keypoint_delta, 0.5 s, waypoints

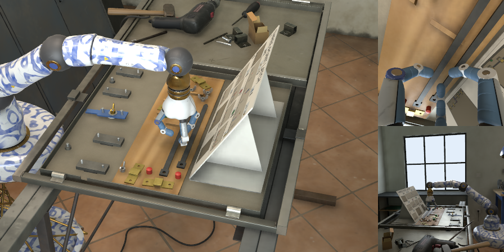R -13 1092 1382, 1 100 4, 97 0 -26, 33, tips 0 -24 132, 21 13 133, -21 12 133. Base. Camera 2024, 1 61 80, 100 -1 0

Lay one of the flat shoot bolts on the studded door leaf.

R501517501505500499496500501t500501500i500500500m500499500
